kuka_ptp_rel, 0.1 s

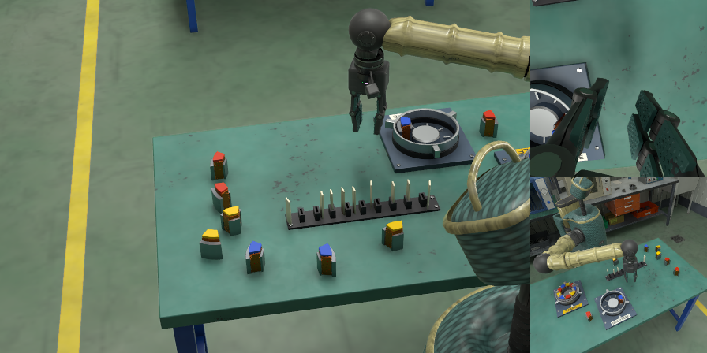R joints 122 47 74 92 111 97 -87, 770 -282 128, 1 -1 -100, 76 64 0, 35. Torso joints 404. Base. Camera -492 737 1234, 68 -40 -61, -54 -84 -6

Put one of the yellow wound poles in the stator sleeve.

PTP_REL {A1 0.04, A2 -1.96, A3 0.12, A4 0.11, A5 0.81, A6 -0.70, A7 6.13}
SET_torso({t1 -1.7})
